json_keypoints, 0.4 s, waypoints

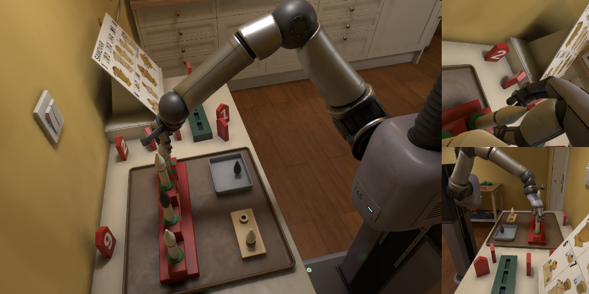R 542 -305 140, 0 0 -100, 42 -91 0, 30, tips 13 18 104, 20 61 105, 5 61 106, -8 35 50. Base. Camera 471 297 666, -10 -72 -68, -98 20 -6
{"arm": {"points": [542.8, -305.4, 260.2, 531.8, -282.7, 140.3, 552.7, -328.2, 140.2], "thumb": [12.8, 18.2, 104.3], "index": [20.0, 60.9, 105.3], "middle": [5.2, 60.8, 105.6], "ring": [-8.2, 35.0, 49.8]}, "base": [0.0, 0.0, 0.000]}

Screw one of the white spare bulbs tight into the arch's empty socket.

{"arm": {"points": [540.6, -303.7, 261.6, 515.1, -300.8, 141.6, 565.8, -307.4, 141.5], "thumb": [13.0, 17.3, 104.4], "index": [19.7, 60.7, 105.8], "middle": [5.1, 61.2, 105.5], "ring": [-8.2, 34.0, 54.8]}, "base": [0.0, 0.1, 0.001]}
